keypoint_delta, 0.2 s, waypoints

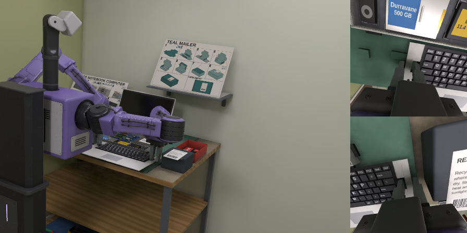R -34 630 1562, -3 100 -4, 90 1 -43, 22. L -345 628 1711, -2 100 -4, 90 0 -43, 22. Base. Camera 1486, 3 26 97, 100 -10 0

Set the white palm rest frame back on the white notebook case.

R500509500499499500499499500 L500509500500499500500499500 B500500500
